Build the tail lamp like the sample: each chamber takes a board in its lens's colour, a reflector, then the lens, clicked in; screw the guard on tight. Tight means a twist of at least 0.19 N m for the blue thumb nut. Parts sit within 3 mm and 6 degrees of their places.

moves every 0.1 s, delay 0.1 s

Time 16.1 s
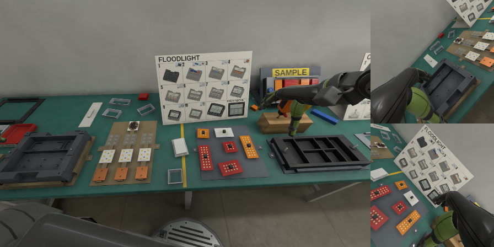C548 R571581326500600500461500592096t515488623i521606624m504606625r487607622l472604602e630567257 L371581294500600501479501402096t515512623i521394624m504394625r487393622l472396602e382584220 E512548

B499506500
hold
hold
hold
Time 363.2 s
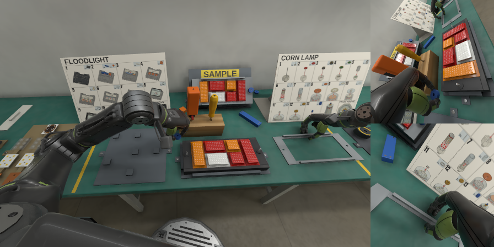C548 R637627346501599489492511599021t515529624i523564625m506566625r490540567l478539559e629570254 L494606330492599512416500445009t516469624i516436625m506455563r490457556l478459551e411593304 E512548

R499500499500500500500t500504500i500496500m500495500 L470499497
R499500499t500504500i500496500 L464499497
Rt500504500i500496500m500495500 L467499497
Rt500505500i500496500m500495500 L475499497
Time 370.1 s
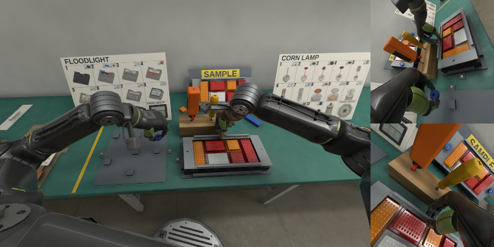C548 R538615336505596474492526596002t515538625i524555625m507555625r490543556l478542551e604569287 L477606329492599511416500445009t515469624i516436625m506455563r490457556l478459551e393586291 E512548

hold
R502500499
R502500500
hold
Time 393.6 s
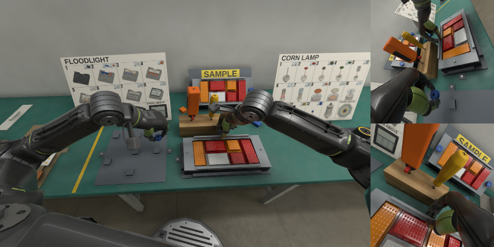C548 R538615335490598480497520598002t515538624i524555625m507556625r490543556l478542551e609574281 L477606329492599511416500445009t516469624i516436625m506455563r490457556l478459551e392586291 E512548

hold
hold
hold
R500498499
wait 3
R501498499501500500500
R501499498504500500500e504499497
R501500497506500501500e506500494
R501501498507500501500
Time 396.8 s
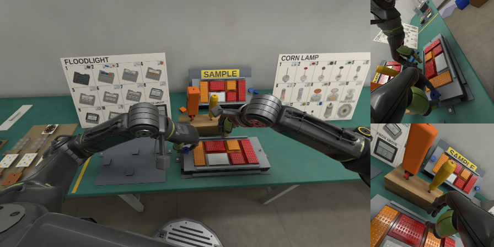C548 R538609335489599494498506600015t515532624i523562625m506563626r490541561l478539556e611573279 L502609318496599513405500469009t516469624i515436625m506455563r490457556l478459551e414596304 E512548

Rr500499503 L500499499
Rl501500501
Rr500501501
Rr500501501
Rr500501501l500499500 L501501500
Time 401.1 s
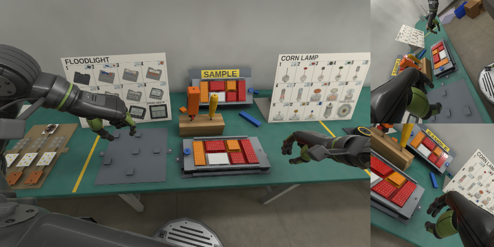C548 R586605307500600500498500600015t515532624i523562625m506563626r490540566l478539559e636559224 L457578309500600506405502470023t515480624i515427625m506457574r490460566l478461559e383581280 E512548

L469536494497500500500e506540458
L481546496497499501500e501527451
L492549498497499501500e497513452
L498542499499500501500e500508464
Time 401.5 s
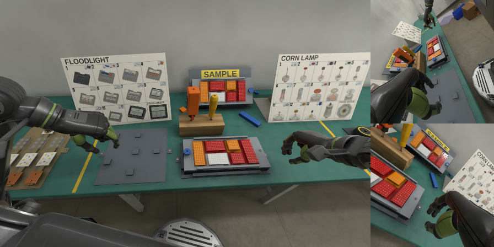C548 R586605307500600500498500600015t515532624i523562625m506563626r490540566l478539559e636559224 L444592306501600502405502470023t515480624i515427625m506457574r490460566l478461559e385597263 E512548

L500529500e504510478
L500514500
L500504500
hold
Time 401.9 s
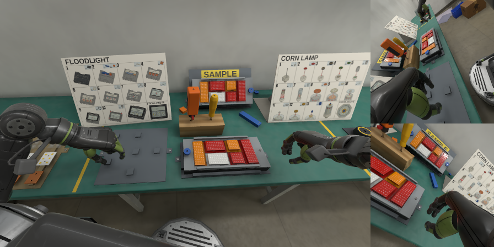C548 R586605307500600500498500600015t515532624i523562625m506563626r490540566l478539559e636559224 L443605306500600501405501470023t515480624i515427625m506457574r490460566l478461559e386601252 E512548

hold
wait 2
R500500501 L500499501
R500501501
R500501501
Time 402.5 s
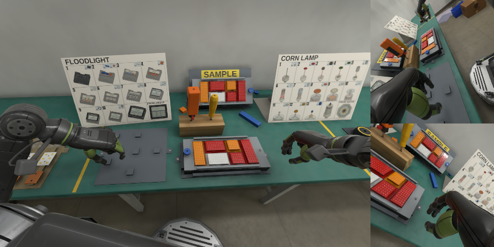C548 R586605307500600500498500600015t515532624i523562625m506563626r490540566l478539559e636559224 L443605306500600501405500470023t515480624i515427625m506457574r490460566l478461559e386601252 E512548

hold
hold
R500499500
B502495496
B506484489
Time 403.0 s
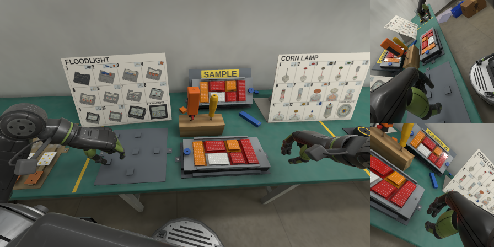C548 R586605307500600500498500600015t515532624i523562625m506563626r490540566l478539559e636559225 L444605306500600501405501470023t515480624i515427625m506457574r490460566l478461559e386601252 E512548

B511472480
B516460472
B519451465
L503499502 B521445461
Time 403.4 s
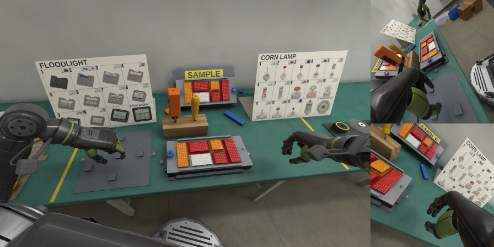C548 R587605307501600500498500600015t515532624i523562625m506563626r490540566l478539559e635559225 L444605306500600501405501470023t515480624i515427625m506457574r490460566l478461559e384601251 E512548

B522442458
B521443460
B519447463
B517454467
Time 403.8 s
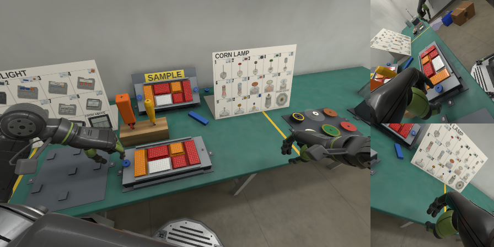C548 R586605307500600500498500600015t515532624i523562625m506563626r490540566l478539559e633559225 L443605306500600501405500470023t515480624i515427625m506457574r490460566l478461559e382601250 E512548

B514464473
B510476482
B505489492
B504494495
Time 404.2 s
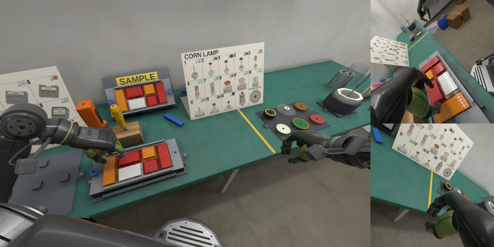C548 R585606307500600500498500600015t515532624i523562625m506563626r490540566l478539559e634559225 L442605306500600501405500470023t515480624i515427625m506457574r490460566l478461559e383601251 E512548

B510488490
B518476480
B525465471
B531457465
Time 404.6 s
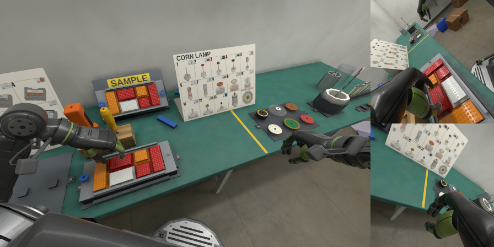C548 R587604308501600500498500600015t515532624i523562625m506563626r490540566l478539559e637559226 L445605307501600501405501470023t515480624i515427625m506457574r490460566l478461559e386601251 E512548

B535452461
B536450459
B535451459
B533455462
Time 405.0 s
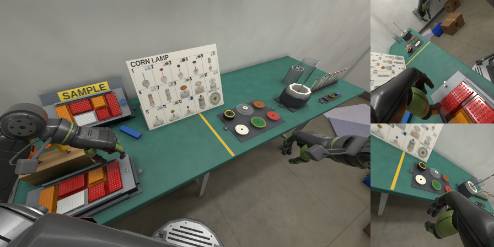C548 R586605307500600500498500600015t515532624i523562625m506563626r490540566l478539559e633559225 L443605306500600501405500470023t515480624i515427625m506457574r490460566l478461559e382601249 E512548

B529461467
B522469474
B515479482
B507490492
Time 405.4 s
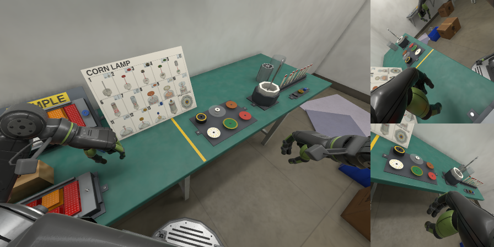C549 R586606307500600500498500600015t515532624i523562625m506563626r490540566l478539559e634559224 L443605306500600500405500470023t515480624i515427625m506457574r490460566l478461559e383601250 E512548

L496500498
hold
hold
hold
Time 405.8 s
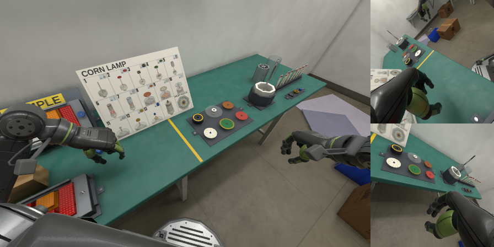C548 R586605308501600500498500600015t515532624i523562625m506563626r490540566l478539559e637559225 L443605306500600501405501470023t515480624i515427625m506457574r490460566l478461559e386601252 E512548

hold
hold
hold
hold
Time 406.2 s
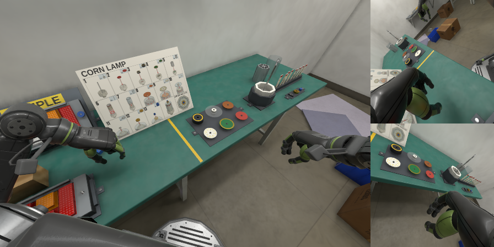C548 R586605307500600500498500600015t515532624i523562625m506563626r490540566l478539559e636559224 L443605306500600501405500470023t515480624i515427625m506457574r490460566l478461559e385601252 E512548

R500498500 L500498500
R500493500e500494500 L500493500e500494500
R500486500e500486500 L500486500e500486499
R500479501e500480500 L500479500e500480500
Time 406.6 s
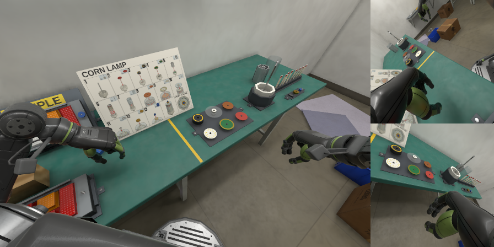C548 R586605307500600500498500600015t515532624i523562625m506563626r490540566l478539559e636560225 L443605306500600501405500470023t515480624i515427625m506457574r490460566l478461559e386601253 E512548

R500474501e500478501 L500474500e499476503
R500474500e500478500 L500474500e499476503
R500476500e500479500 L500477500e499478501
R500479500e500480500 L500480500e500480500
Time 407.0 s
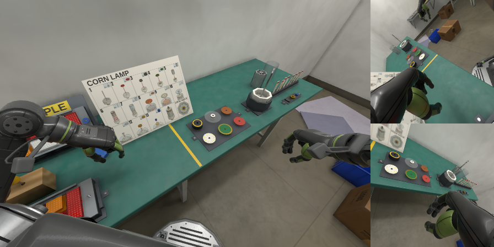C548 R586603307500600500498500600015t515532624i523562625m506563626r490540566l478539559e636560225 L443603306500600501405500470023t515480624i515427625m506457574r490460566l478461559e385601253 E512548

R500481500e500480500 L500481500e501481499
R500480500e500479500 L500480500e501480499
R500479500e500479500 L500479500e500479500
R500480500e500480500 L500480500e500480499
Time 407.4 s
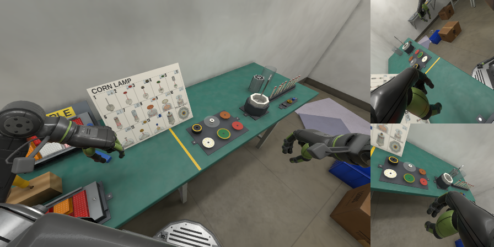C548 R586604307500600500498500600015t515532624i523562625m506563626r490540566l478539559e636560225 L443603306500600501405500470023t515480624i515427625m506457574r490460566l478461559e385601253 E512548

R500485500e500481500 L500485500e502483496
Re500488500 Le502491496
R500498499
R500499499 L500499499
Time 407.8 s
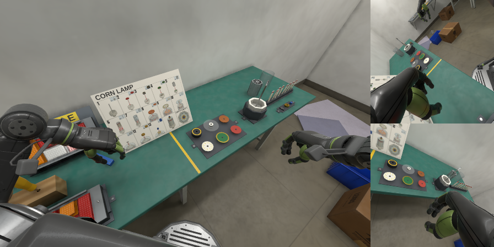C548 R586606307500600500498500600015t515532624i523562625m506563626r490540566l478539559e636559224 L443606306500600501405500470023t515480624i515427625m506457574r490460566l478461559e386601252 E512548

hold
hold
L487499501501500501500
L473500502502500502500
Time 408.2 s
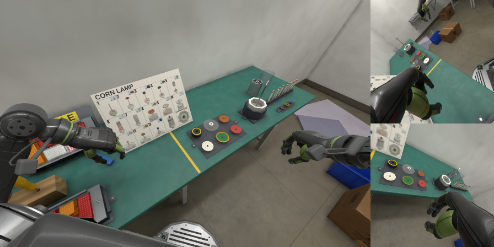C548 R586605307500600500498500600015t515532624i523562625m506563626r490540566l478539559e636559224 L443605306500600501405500470023t515480624i515427625m506457574r490460566l478461559e386601252 E512548

L460502502503500503500e497495480
L452502503503501504500e498497482
L448502504504501505500e502502488
L448502506504500505500
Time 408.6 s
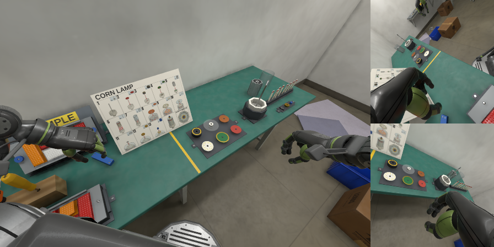C548 R586605308500600500498500600015t515532624i523562625m506563626r490540566l478539559e636559225 L425606308496600505404497471023t515480624i515427625m506457574r490460566l478461559e386601245 E512548

L449502512503500506500
L453502520503501506500
L463501532504501505500
L472500542504501505500
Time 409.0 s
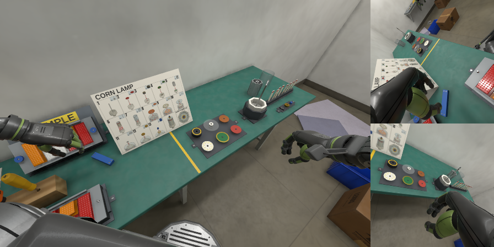C548 R586605308500600500498500600015t515532624i523562625m506563626r490540566l478539559e636559225 L403607315489599511405492471023t515480624i515427625m506457574r490460566l478461559e385599244 E512548

L480500548504500506500
L485499551505500506500
L487499552505501505500
L488499551505501505500
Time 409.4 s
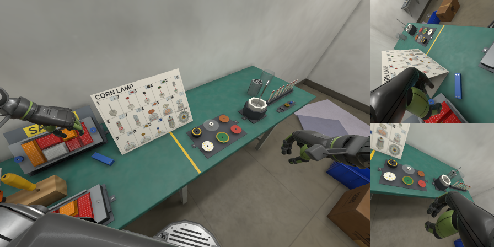C548 R586605307500600500498500600015t515532624i523562625m506563626r490540566l478539559e637559224 L394607336482597516405487471023t515480624i515427625m506457574r490460566l478461559e380590255 E512548

L489499545504500504500
L491499539504500504500e495468523
L492499535504500504500
L491498532504500503500
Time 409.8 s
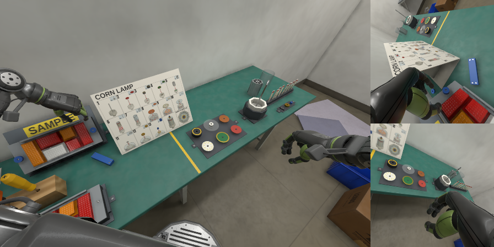C548 R586605307500600500498500600015t515532624i523562625m506563626r490540566l478539559e637559224 L389607354476595521406483471023t515480624i515427625m506457574r490460566l478461559e376575267 E512548

L492498531504500503500e513509528
L493499531504501503500e519518532
L494498529503501503500e520514531
L495498525502500503500
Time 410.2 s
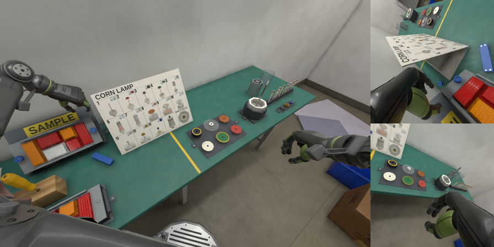C548 R586605307500600500498500600015t515532624i523562625m506563626r490540566l478539559e637559224 L385607368473593525406481471023t515480624i515427625m506457574r490460566l478461559e381576280 E512548

L498498515502500502500
L499497505
hold
R500499498
